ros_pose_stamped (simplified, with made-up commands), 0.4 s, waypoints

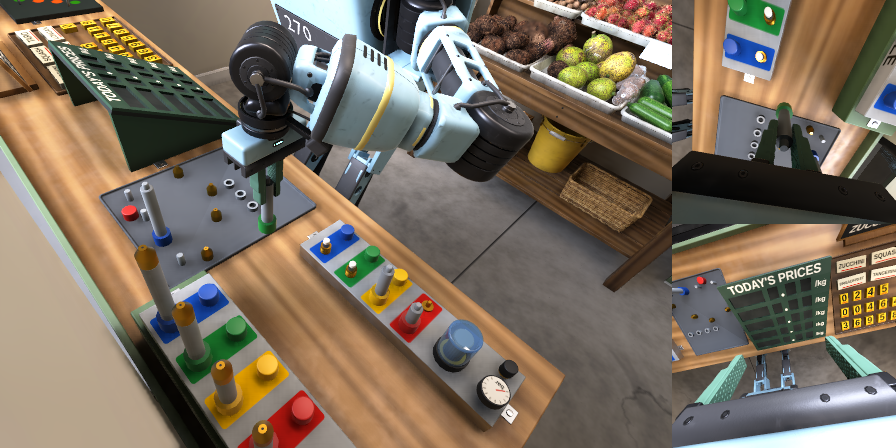R 438 -193 374, 0 0 -100, 0 -100 0, 110. L 478 318 157, 0 0 -100, 100 7 0, 18. Base. Camera 739 676 575, -53 -43 -73, -72 68 12
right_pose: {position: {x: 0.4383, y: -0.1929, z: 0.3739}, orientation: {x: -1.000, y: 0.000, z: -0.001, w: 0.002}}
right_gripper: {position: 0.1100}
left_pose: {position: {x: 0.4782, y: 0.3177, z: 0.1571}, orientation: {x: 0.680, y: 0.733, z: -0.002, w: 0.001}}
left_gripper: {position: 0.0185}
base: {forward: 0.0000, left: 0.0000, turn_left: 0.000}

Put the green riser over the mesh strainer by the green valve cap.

right_pose: {position: {x: 0.4383, y: -0.1929, z: 0.3739}, orientation: {x: -1.000, y: 0.000, z: -0.001, w: 0.001}}
left_pose: {position: {x: 0.4250, y: 0.4249, z: 0.1616}, orientation: {x: 0.546, y: 0.838, z: -0.003, w: -0.001}}
left_gripper: {position: 0.0106}
